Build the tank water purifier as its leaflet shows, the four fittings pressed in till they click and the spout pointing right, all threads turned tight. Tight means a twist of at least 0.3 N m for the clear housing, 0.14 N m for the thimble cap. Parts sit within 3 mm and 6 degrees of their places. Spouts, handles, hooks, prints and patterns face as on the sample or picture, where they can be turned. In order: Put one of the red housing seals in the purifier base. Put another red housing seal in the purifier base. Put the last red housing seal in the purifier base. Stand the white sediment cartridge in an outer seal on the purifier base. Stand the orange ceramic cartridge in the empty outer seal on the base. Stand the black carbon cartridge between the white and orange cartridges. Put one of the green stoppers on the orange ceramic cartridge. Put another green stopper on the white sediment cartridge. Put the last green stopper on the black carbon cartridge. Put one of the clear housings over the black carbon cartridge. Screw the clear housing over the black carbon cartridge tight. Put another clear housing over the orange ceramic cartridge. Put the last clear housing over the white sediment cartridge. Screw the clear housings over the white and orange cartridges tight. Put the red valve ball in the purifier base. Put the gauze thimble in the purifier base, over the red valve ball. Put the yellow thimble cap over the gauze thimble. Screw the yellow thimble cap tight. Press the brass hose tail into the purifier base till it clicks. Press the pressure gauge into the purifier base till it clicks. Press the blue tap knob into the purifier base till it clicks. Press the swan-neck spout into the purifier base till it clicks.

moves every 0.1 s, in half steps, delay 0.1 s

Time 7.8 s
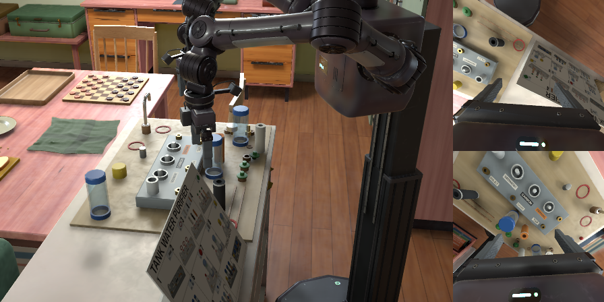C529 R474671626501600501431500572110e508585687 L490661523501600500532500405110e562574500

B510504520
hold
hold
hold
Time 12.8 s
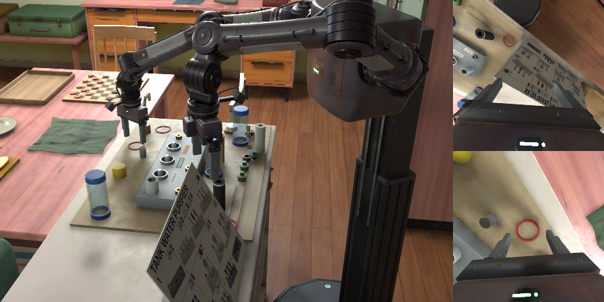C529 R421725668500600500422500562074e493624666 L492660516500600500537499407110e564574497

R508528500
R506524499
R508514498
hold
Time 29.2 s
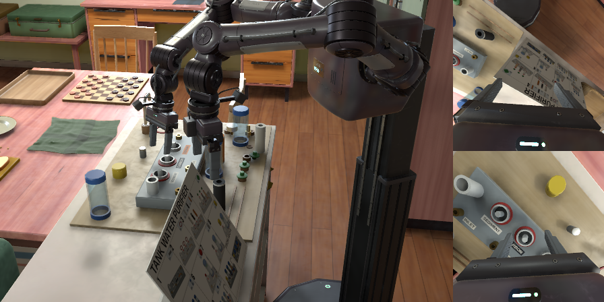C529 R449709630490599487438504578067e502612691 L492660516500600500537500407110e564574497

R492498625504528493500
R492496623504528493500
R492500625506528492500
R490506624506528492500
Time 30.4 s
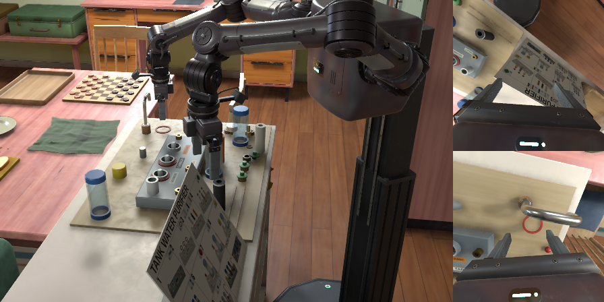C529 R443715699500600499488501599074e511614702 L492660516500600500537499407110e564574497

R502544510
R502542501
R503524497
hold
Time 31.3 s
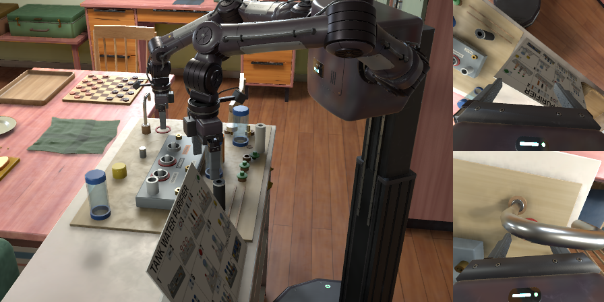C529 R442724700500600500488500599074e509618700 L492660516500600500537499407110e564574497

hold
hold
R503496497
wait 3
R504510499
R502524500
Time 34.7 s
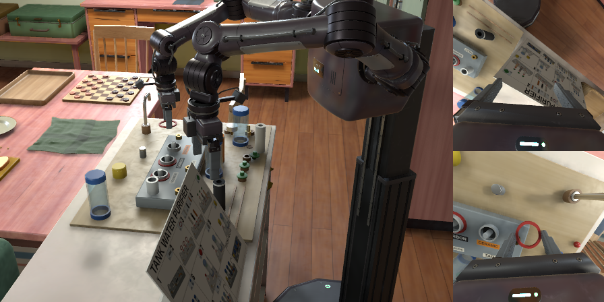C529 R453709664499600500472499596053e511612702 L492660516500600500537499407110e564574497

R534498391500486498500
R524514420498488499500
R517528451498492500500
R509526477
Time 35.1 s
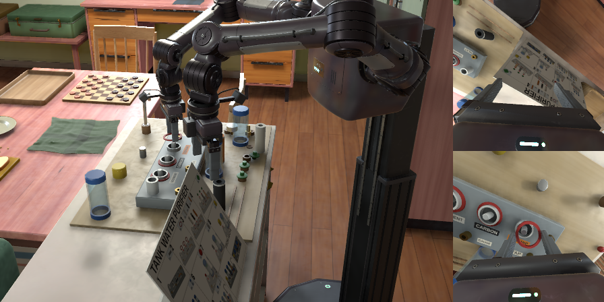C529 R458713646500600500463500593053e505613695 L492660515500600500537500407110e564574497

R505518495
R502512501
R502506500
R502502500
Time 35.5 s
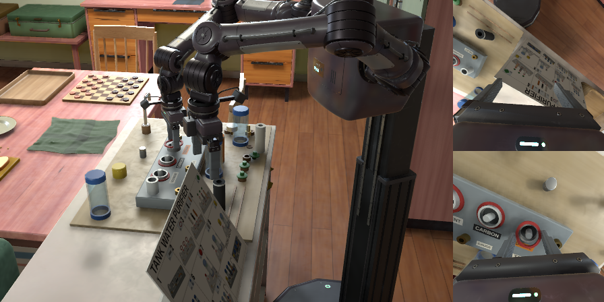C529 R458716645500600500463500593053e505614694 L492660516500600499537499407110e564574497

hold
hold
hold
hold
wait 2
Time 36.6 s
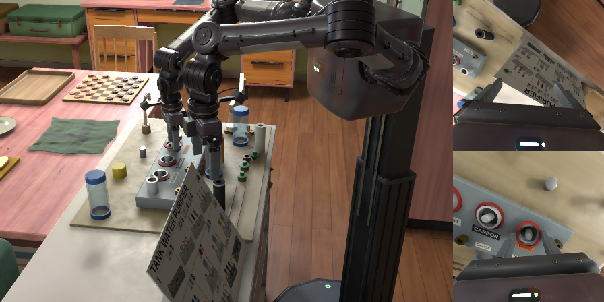C529 R458717645500600500463500593053e504614694 L492660516500600500537499407110e564574497

hold
hold
hold
hold
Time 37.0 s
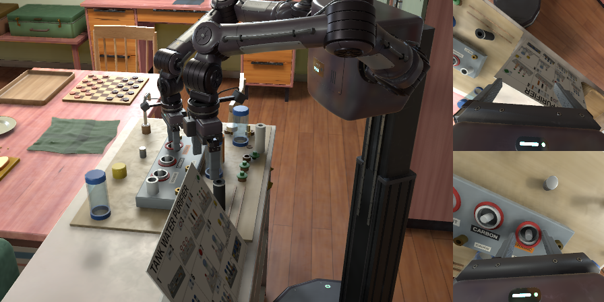C529 R458717646500600500463500593067e504614694 L492660516500600500537499407110e564574497

hold
hold
R502482500
R503464497500498500500
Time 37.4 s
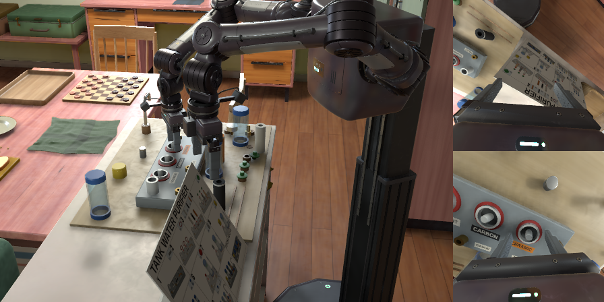C529 R458717646500600500463500593067e504614694 L492660516500600500537499407110e564574497

R507440494500490500500
R510420489500482500500e503470505 Le493502506
R515406484500472500500e501458498
R518400479500462500500e500446492
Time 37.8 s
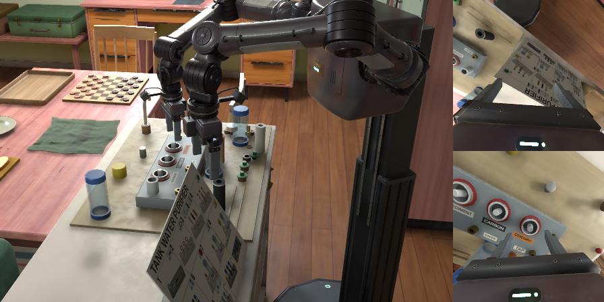C529 R459702644500600500454500589067e506607696 L492660516500600500537499407110e564574497

R518404479500462500500e502442491
R518416481502466500500e501444487
R515436484502474500500e499460486
R508458490500484500500e499472488
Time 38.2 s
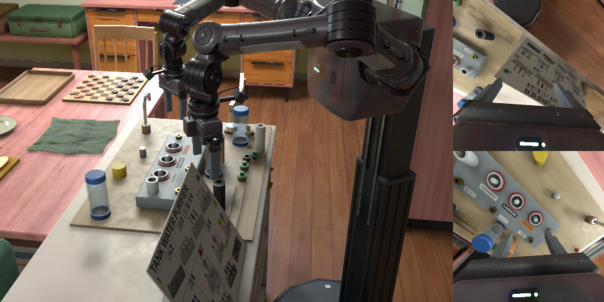C529 R463683640500600500431500573067e508596696 L492660516500600500537499407110e564574497

R505480495500492500500
R504494499
hold
hold
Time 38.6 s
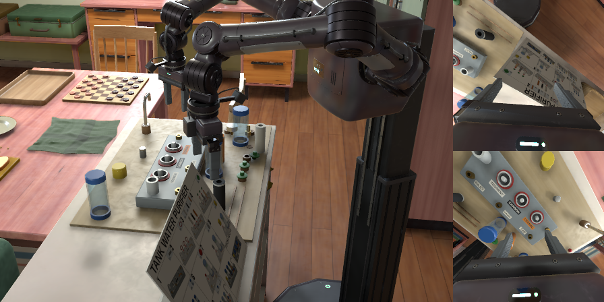C529 R463679639500600500428500569067e508594695 L492660516500600500537499407110e564574497

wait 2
B500500497
B500498487
B499495472
B498493457
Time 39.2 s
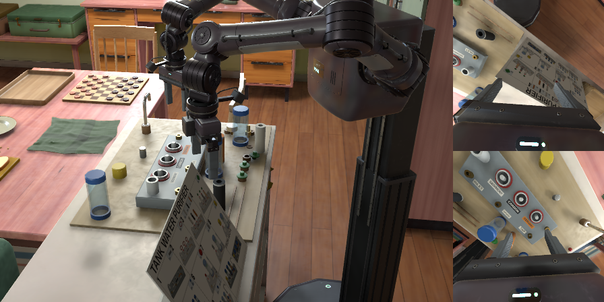C529 R464679642500600501430499571067e512594700 L490660518500600500534500406110e559574500

B497492446
B497490437
B497489432
B496489430
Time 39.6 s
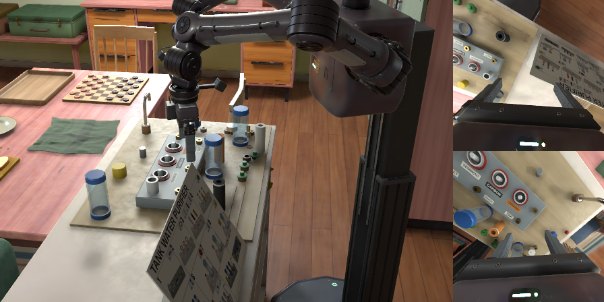C529 R473679671500600500443500582067e531595720 L476660544500600500517500401110e540574514

B496489430
B497490433
B498491441
B498492451
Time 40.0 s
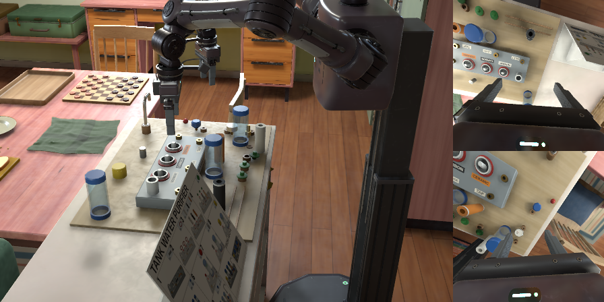C529 R490679702500600500462500592067e557595737 L467660577500600499496499400110e523574533

B498494463
B499496476
B500499490
hold
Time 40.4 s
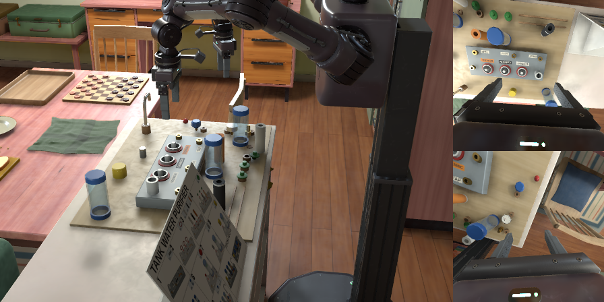C529 R500679715500600500471500596067e567594742 L464660594500600499486499401110e517574542

hold
hold
hold
hold
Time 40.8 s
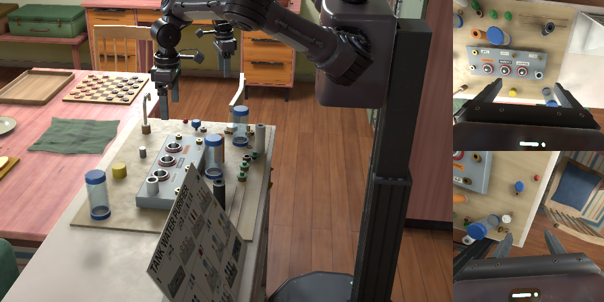C529 R499679714500600501471499596067e567595741 L464660592500600500486500401110e517574542

L504498499 E508500
R502498496 E532500
E565500
E595500
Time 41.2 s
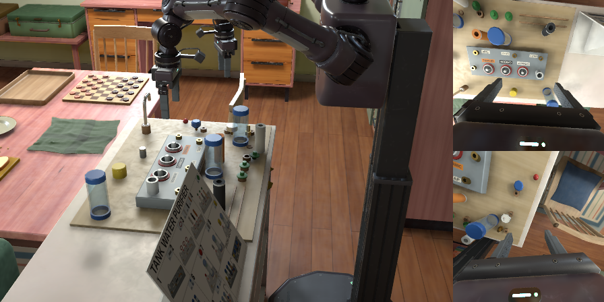C529 R500679714500600500471500596067e567594741 L464660593500600499486499401110e517574541

E611500
E608500
E586500
E552500
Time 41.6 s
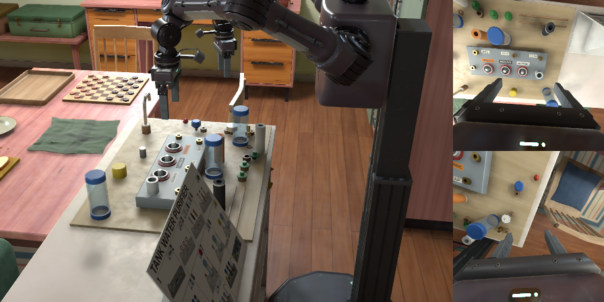C529 R499679714500600500471500596067e567595741 L464660593500600499486499401110e517574541

hold
hold
hold
hold
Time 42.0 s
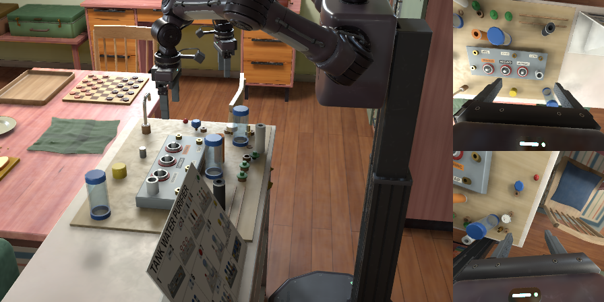C529 R499679714500600500471500596067e567594741 L464660593500600499486499401110e517574541

hold
hold
L515506511502508500495
L532516527506516501500
L552526548508526503495
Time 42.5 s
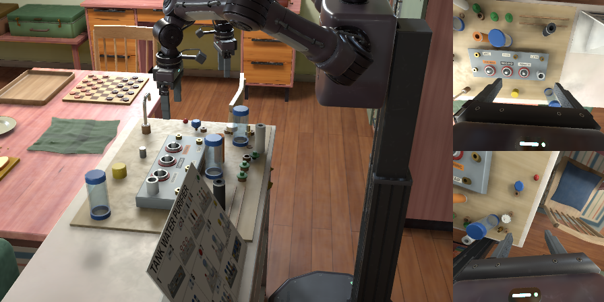C529 R499679714500600500471500596067e567594741 L467662596500600501480501402110e517575540

L568534566510536503500
L579540576512544503495e491512507
L583542579512546505500
L583542581513544507495
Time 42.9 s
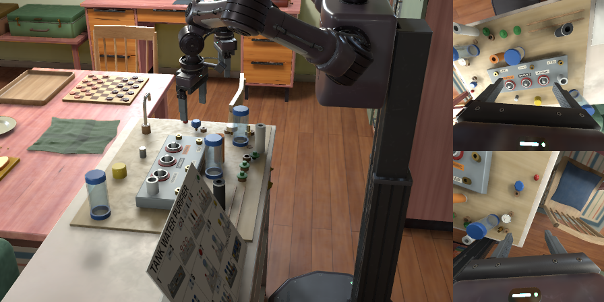C529 R500679714500600500471500596067e567594741 L483671612498600510450508413104e516577541

L583542581515544507500
L583542579515546509495e483514536
L583542579513546511500
L583542581513544511495
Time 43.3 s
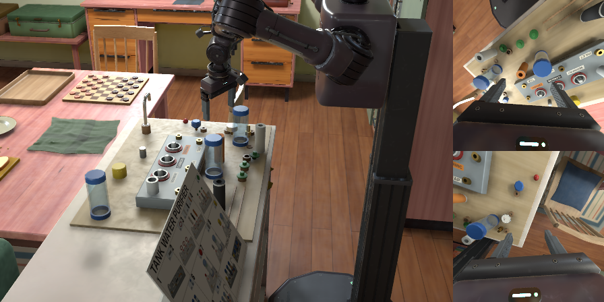C529 R499679714500600500471500596067e566594741 L501680631497598520423511437095e512581549

L583542581513544513500
L583542579513544513495e486520575
L583542579513542515500
L581540575511540515495
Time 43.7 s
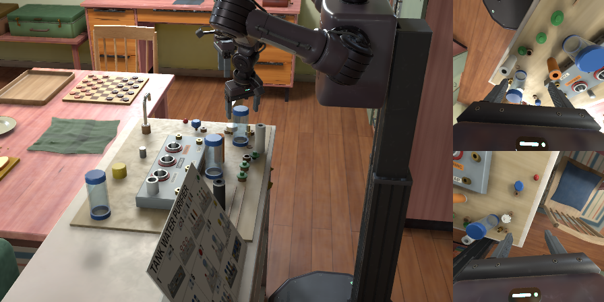C529 R499679714500600500471500596067e566594741 L520690650496595531406506467085e508586565

L572536568509536515500
L548534546507526511495
L526532522504514506500e501520536
L510518505504506502495
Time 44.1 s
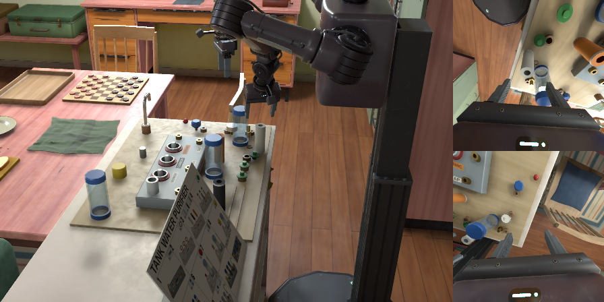C529 R500679714500600500471500596067e566594741 L531698661495593536401499487075e508591579

hold
L500500496500498500495
hold
L504498498500500500495
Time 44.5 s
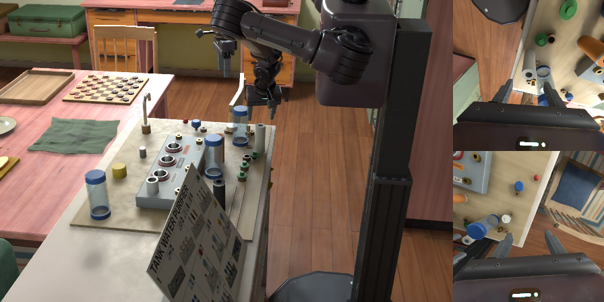C529 R499679714500600500471500596067e566594741 L531699661495593537401499487065e508592580

L502498498
L500498498500500500495
hold
hold
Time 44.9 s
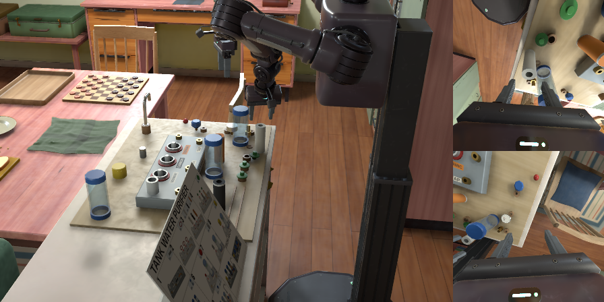C529 R499679714500600500471500596067e566594741 L531699661495593537401500488055e508592580

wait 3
L504498496500500500497
hold
L504498496
hold
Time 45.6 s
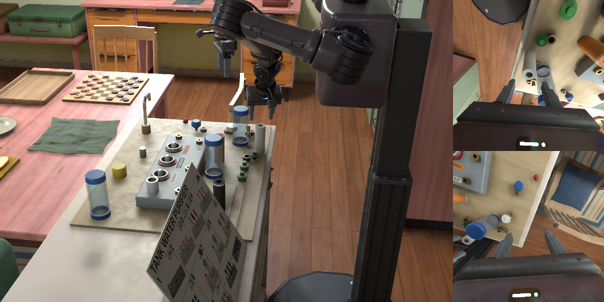C529 R499679714500600500471500596067e566594741 L531699661495593537401500487055e508592579

hold
hold
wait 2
L502512496
L502528496
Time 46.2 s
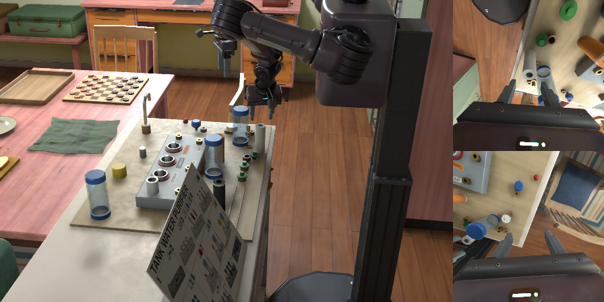C529 R499679714500600500471500596067e566594741 L532700661495593537401500487052e508593580

L502540498
L502544498
L502540498e497526510
L500532498e499518510
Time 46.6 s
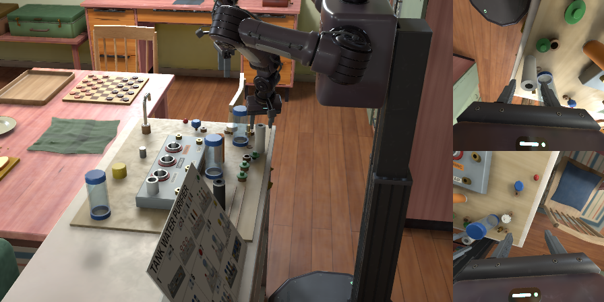C529 R499679714500600500471500596067e566594741 L531709661495593537401500488052e507599582

L502516498
hold
hold
L502498498502500500495
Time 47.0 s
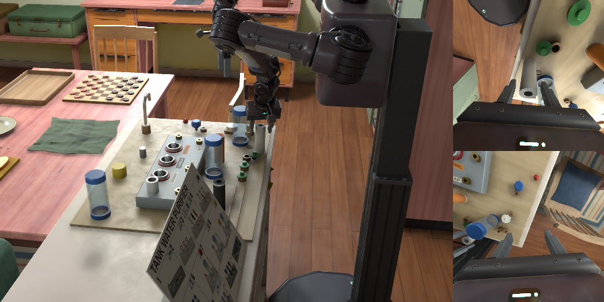C529 R499679714500600500471500596067e566594741 L531712661495593537401500488052e507600583

hold
L502498498500500500495
hold
hold
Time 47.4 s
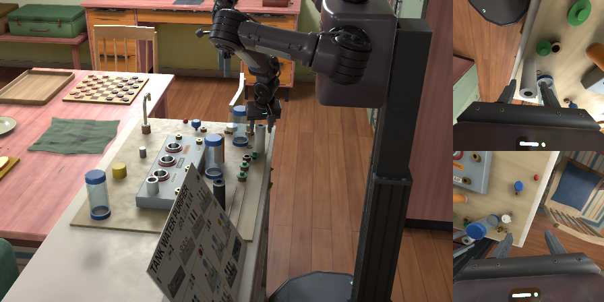C529 R499679714500600500471500596067e566594741 L531712661495593537401500488047e507600582

L502500498500500500495
hold
L502498498500500500495
L502498498500500500495
hold
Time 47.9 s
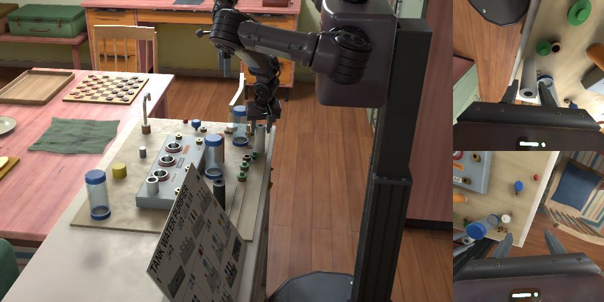C529 R499679714500600500471500596067e566594741 L531712661495593537401500488038e507600582

L502498498500500500495
hold
L502498498500500500495
hold
L502500498502500500495
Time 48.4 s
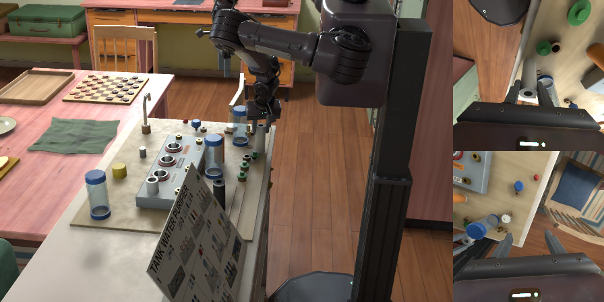C529 R499679714500600500471500596067e566594741 L531712661496593537401500488034e507600582

L502500498502500500504
hold
hold
L502478498
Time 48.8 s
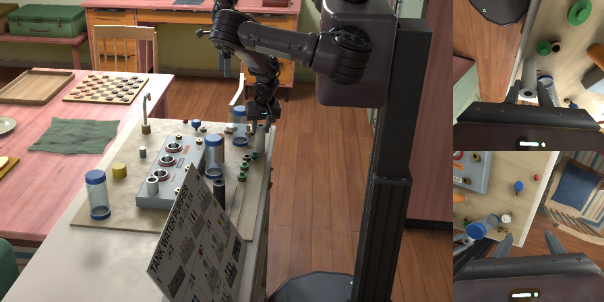C529 R499679714500600500471500596067e566594741 L531712661496593537401500488034e507601582

L500458496
L495454492
L491458487e504466482
L478460480e504466472
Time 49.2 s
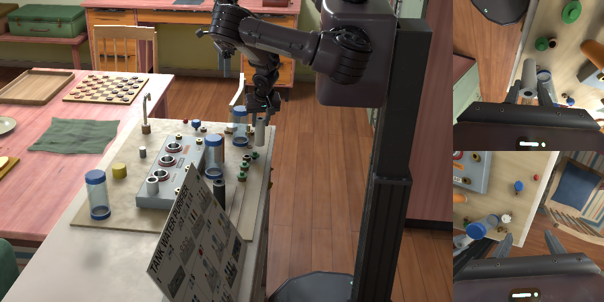C529 R499679714500600500471500596067e566594741 L530703659496593537401500487034e507594578

R501498494500500500495 L468462473
R502502478500496500500 L450450460
R500508456500494500495 L433436447
R498516424500490500500 L422430438
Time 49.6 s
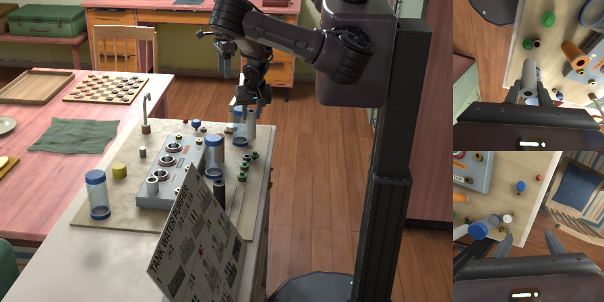C529 R499680710500600500469500595067e564594740 L519691651496593537401500488034e508586563

R497522396500486500500 L420428435e525456414
R498526384500484500495 L418432433
R498528382500484500500e428494450 L416438435
R498528380500484502495e425496440 L412454433
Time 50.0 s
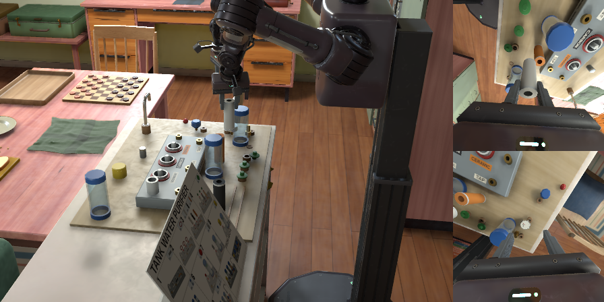C529 R498686685500600500458500591062e550593732 L500677637496593538401501488034e514578544

R498528380500482500500e424504434 L408474430
R498526380498482500500e425510426 L403492426
R496526380498484500496e429512420 L401508424e499528466
R496526386500484500500e437516415 L406528428500500502500e485556469
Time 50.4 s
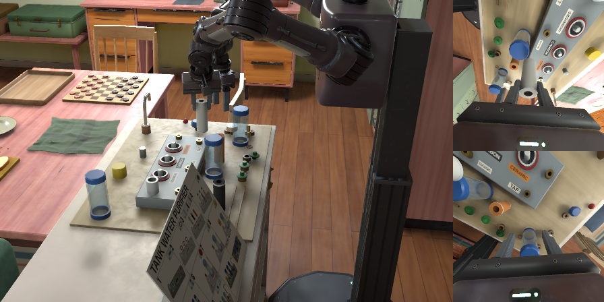C529 R497693659500600500447500585053e534595716 L478674621496593538401501488034e517580534

R497526396500486502500e447518418 L410542429e483556483
R500528428498490502500 L412548431e481554494
R503526464498494500500 L419546439e480550504
R503516490 L438544455
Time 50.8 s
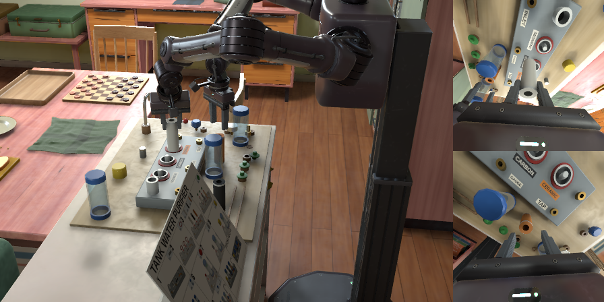C529 R496699641500600500440500580053e526598703 L458685605496592538401501488034e514592530

R502504502 L460538473
L483528487e489528509
L498516496e492526503
L504510500e494516504
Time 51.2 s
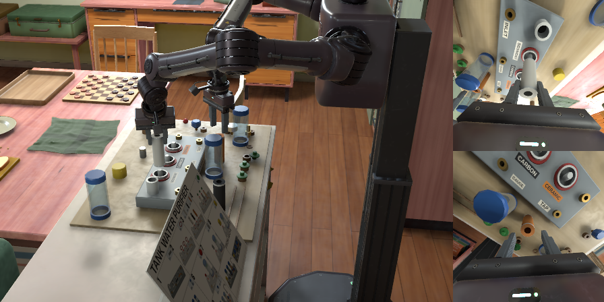C529 R496700642500600500440500580053e526599702 L452692601496593538401500488034e512598531

L504508502e495512506
Le495506508
hold
hold
